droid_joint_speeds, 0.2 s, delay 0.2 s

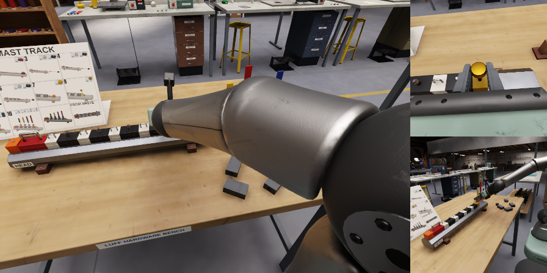R joints -7 -4 17 124 -81 19 93, 542 154 978, 86 3 -51, 3 -100 0, 27. Torso joints 310. Base. Head -10 41. Camera 16 136 1330, 74 -13 -66, -17 -99 0

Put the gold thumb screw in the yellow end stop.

[0.01, 0.03, 0.01, 0.05, -0.22, 0.00, 0.22, 1.00, 0.000, 0.000, 0.000, 0.00, 0.00, 0.00]
